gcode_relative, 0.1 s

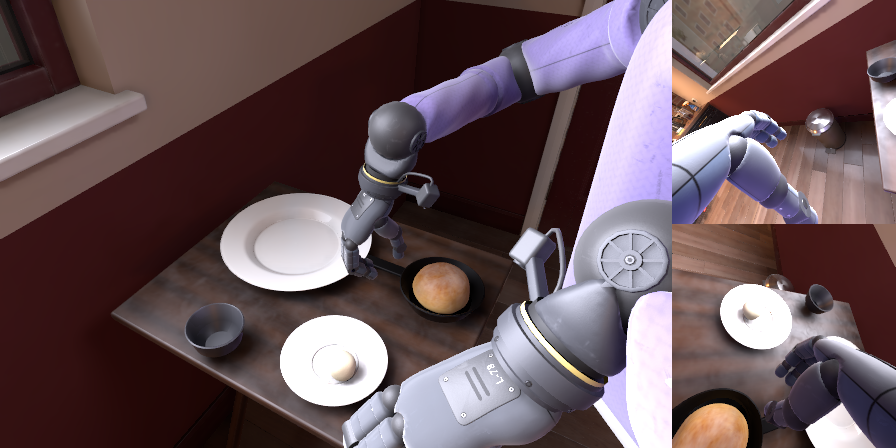R 327 -374 874, -42 -1 -91, 91 0 -42, 31, tips 17 17 106, 26 64 107, 7 64 107. L 413 -26 1010, 0 0 -100, -100 0 0, 83, tips 17 11 104, 26 -92 107, 7 -92 107. Camera 515 132 1364, -18 -76 -62, -97 24 -2

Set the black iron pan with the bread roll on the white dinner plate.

T1 G91 G1 X-2.6 Y3.6 Z-4.6 A-0.3 B1.3 C0.0 S16.9
T1 M100 (thumb) 0.0 3.0 0.0
T1 M100 (index) 0.0 2.3 0.0
T1 M100 (middle) 0.0 2.3 0.0
